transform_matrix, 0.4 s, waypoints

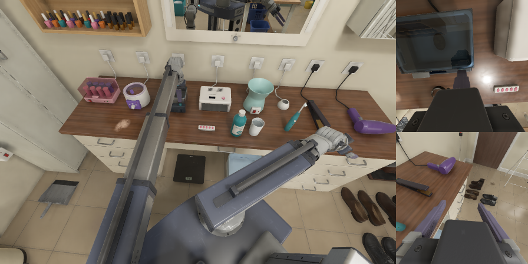R -114 -749 199, -36 -73 -59, -90 44 0, 80. L 654 -435 101, 0 0 -100, -71 -71 -1, 0. Camera 16 -49 791, 45 -37 -81, -64 -77 0
right matrix: -0.258 -0.898 -0.356 -0.114 -0.526 0.440 -0.728 -0.749 0.810 -0.001 -0.586 0.199; gripper: 0.080
left matrix: 0.708 -0.707 0.003 0.654 -0.707 -0.708 0.004 -0.435 0.000 -0.005 -1.000 0.101; gripper: 0.000

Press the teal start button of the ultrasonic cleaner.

right matrix: -0.258 -0.898 -0.356 -0.114 -0.527 0.439 -0.727 -0.749 0.810 0.000 -0.587 0.189
left matrix: 0.708 -0.707 0.003 0.655 -0.707 -0.708 0.004 -0.435 0.000 -0.005 -1.000 0.092
